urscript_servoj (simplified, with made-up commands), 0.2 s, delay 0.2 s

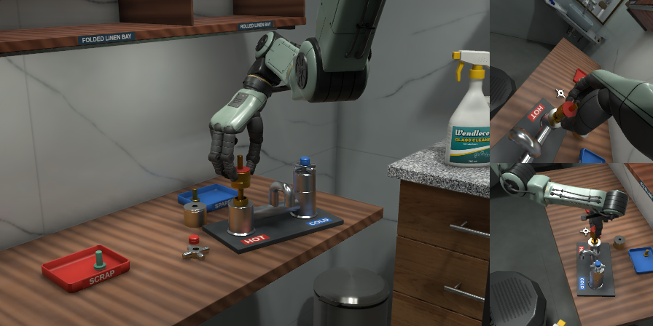R joints 48 27 68 34 -112 -111, 474 -295 150, 0 0 -100, 32 95 0, 32, tips 20 29 149, 30 81 150, 9 79 150, -13 52 67. Torso joints 817. Camera -122 720 517, 48 -83 -29, -87 -49 -1
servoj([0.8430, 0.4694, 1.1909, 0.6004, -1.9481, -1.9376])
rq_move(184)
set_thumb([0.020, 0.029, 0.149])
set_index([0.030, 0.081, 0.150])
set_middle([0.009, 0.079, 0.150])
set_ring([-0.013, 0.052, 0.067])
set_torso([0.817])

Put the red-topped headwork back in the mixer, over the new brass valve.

servoj([0.8281, 0.4944, 1.1260, 0.5666, -1.9634, -2.0558])
rq_move(216)
set_thumb([0.022, 0.052, 0.142])
set_index([0.029, 0.069, 0.147])
set_middle([0.008, 0.068, 0.145])
set_ring([-0.013, 0.051, 0.067])
